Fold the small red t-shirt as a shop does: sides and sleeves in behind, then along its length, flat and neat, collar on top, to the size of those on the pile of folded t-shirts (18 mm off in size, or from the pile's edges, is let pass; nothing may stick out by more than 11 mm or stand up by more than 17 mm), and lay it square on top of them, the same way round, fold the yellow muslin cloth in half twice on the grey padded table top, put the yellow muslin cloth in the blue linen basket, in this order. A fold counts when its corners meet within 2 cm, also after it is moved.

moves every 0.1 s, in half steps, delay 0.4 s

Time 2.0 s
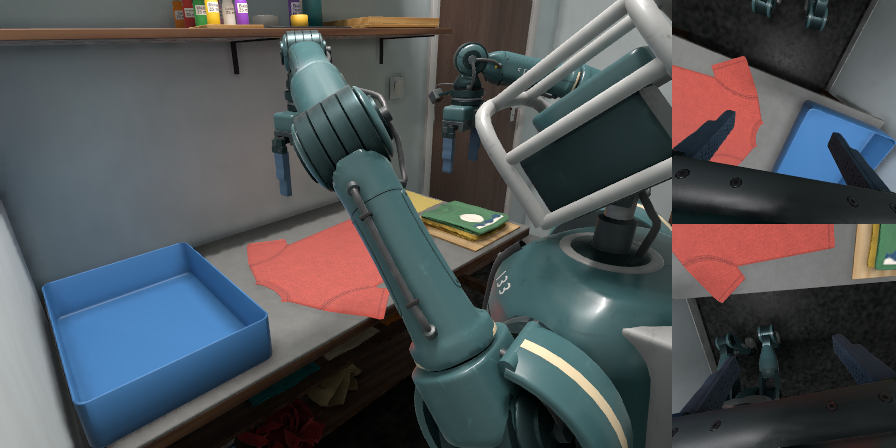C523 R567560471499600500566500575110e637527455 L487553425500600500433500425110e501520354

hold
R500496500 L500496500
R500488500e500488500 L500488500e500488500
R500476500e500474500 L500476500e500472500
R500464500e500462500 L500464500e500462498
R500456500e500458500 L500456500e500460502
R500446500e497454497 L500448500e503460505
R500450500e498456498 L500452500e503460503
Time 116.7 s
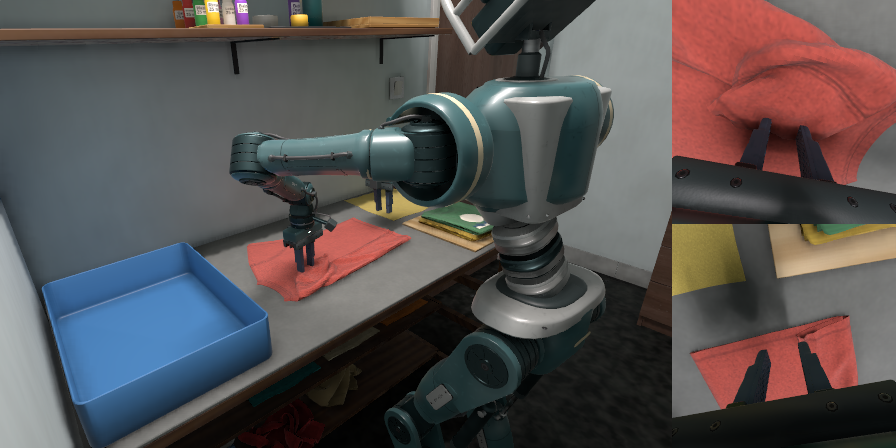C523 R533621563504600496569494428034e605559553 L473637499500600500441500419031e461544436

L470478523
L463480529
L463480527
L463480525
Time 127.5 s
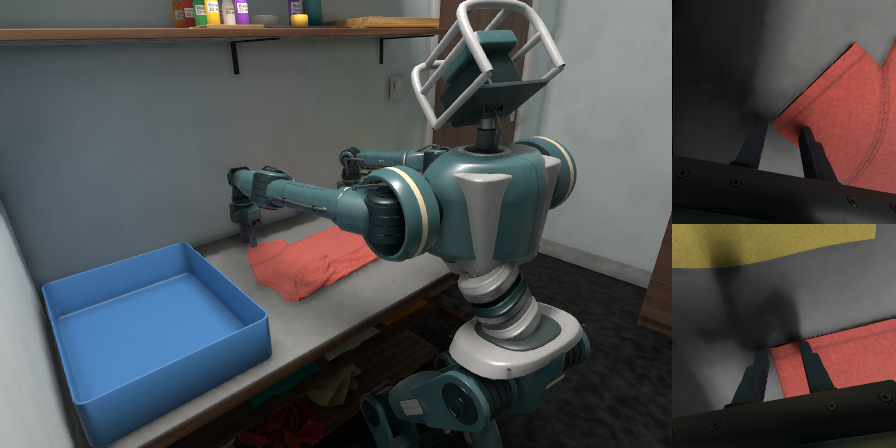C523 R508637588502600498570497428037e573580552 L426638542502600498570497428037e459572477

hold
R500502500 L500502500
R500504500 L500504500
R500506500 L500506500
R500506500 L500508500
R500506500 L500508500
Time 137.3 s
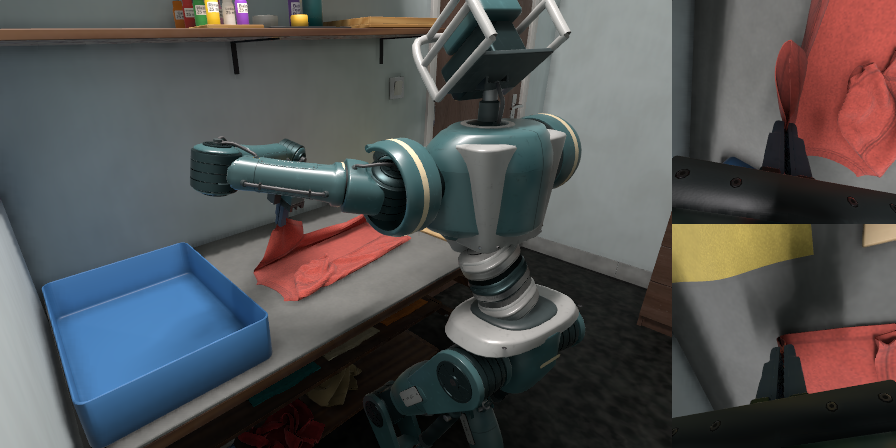C523 R520629576476594525565535432003e609575565 L457608510477595523566533432002e445544427

Re499478494 Le498472509
R502500498502500500500e499482496 L500498500e498476509
Re499486496 Le499484506
hold
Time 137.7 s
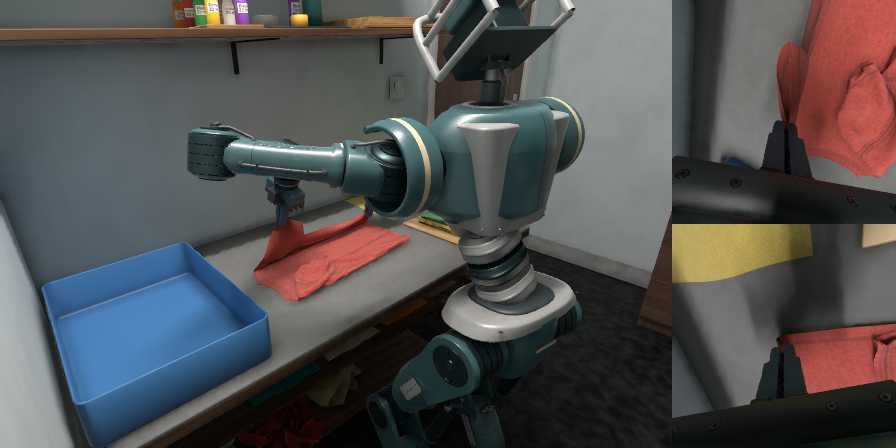C523 R520629576476594525565535432003e609570564 L457608510477594524566533432002e444538428

Re500494498 Le500492502
hold
hold
hold
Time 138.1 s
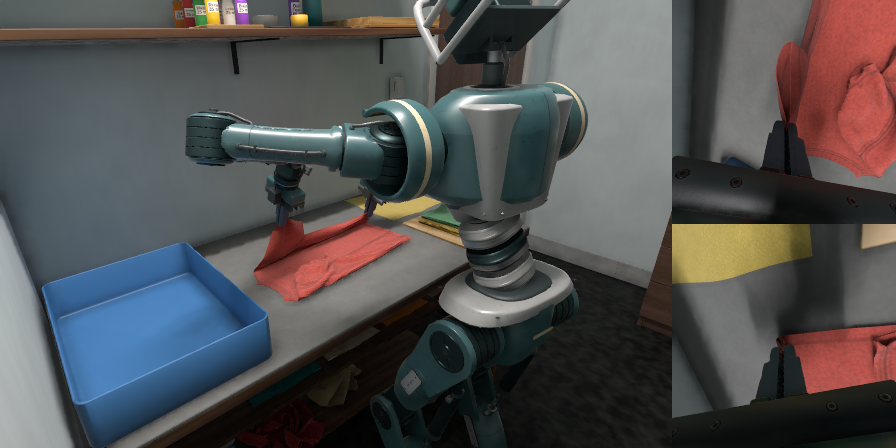C523 R520629575476594526565535432003e608566563 L457608510477594524566533432002e444533430

hold
hold
R507494494506498507500 L512490489503500505500
R513492487511498512500 L523486476508500508500
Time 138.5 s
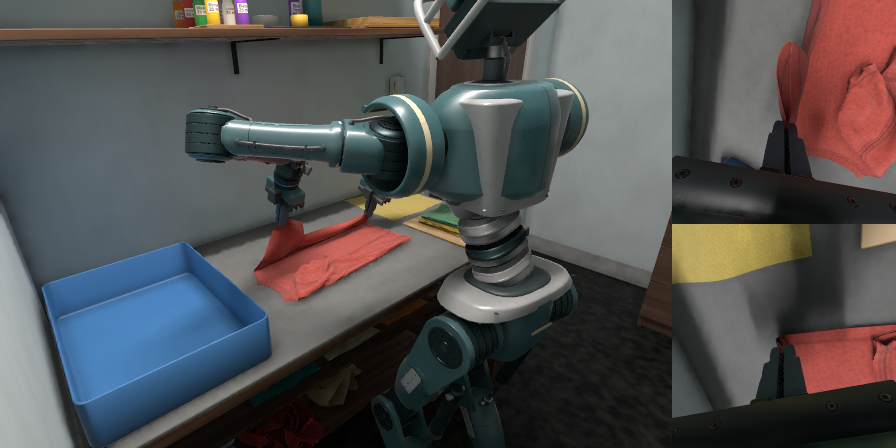C523 R520629575476594526564535432003e608565563 L457608510477594524566533432002e444532430

R515496484510498510500 L528492471508500508500
R510502490508500506500 L527506473508500506500
R507506494505500505500 L527514475508500506500
R506504492505500505500 L525516474506500507500
R508504492508500506500 L525518474506500507500
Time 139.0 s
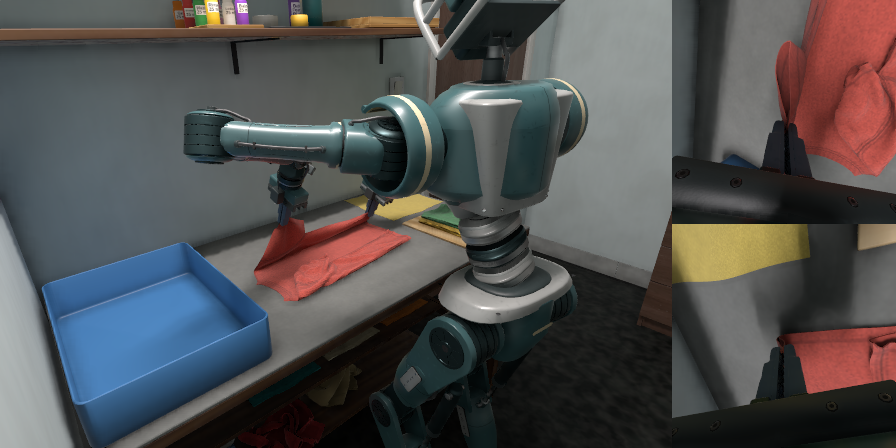C523 R521628574471591529563541434003e612566563 L459606508474593527565537433002e444532428

R506506492508500506500 L523520476508500506500
R506506492506500507500 L523522476508500506500e500526492
R506506492506500507500 L521524477508500506500
R507506494507500505500 L522526479508500506500
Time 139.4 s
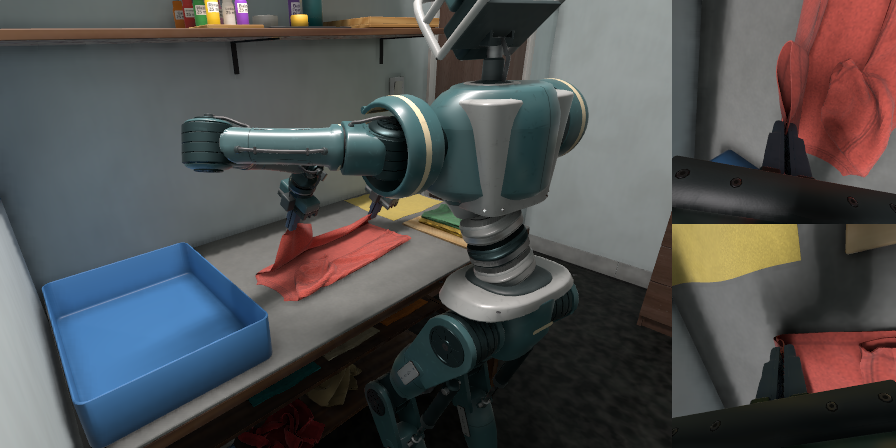C523 R523628572467588534561547436003e615567563 L465609502469590531562544435002e444535424

R505506495507500505500 L520528481506500507500
R505510495506500507500 L518530481506500507500e497514515
R503510495506498507500 L519530483508500506500e498508525
R502506498505498505500 L523528491e496480564
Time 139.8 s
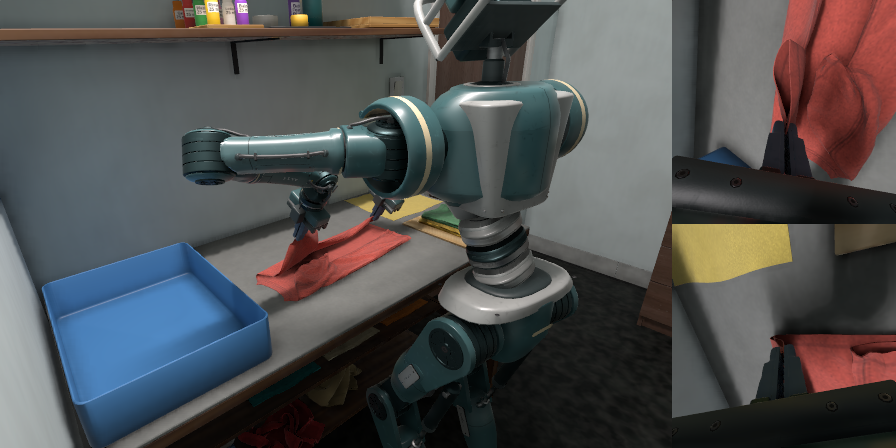C523 R525630570463585538559553439003e619569562 L470614496465586537560551438002e444540422

R503506497505500503500 L511520493502500502500e499450576
R504506499505500503500 L497506497e504462544
R502504500503500503500
hold
